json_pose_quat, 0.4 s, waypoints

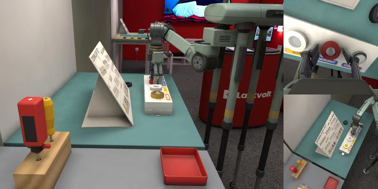R 502 90 80, 0 0 -100, 30 -95 0, 72. Base. Camera 585 1253 413, -1 -94 -34, -100 1 3
{"arm": {"position": [0.502, 0.090, 0.080], "rotation": [0.001, -0.989, -0.151, -0.002], "gripper": 0.072}, "base": [0.000, 0.000, 0.000]}

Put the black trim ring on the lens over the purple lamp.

{"arm": {"position": [0.506, 0.086, 0.094], "rotation": [0.001, -0.988, -0.153, -0.001]}, "base": [0.001, 0.000, 0.000]}
